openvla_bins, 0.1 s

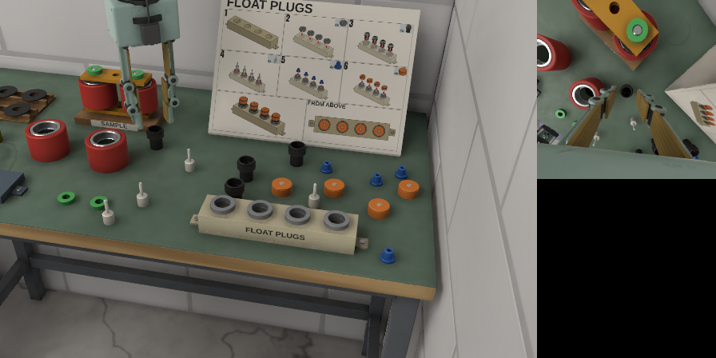R -237 -136 1174, -2 81 58, 91 -23 35, 50. Base. Camera 661, 2 -81 -58

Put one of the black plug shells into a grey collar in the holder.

128 132 131 128 128 128 72 128 128 128
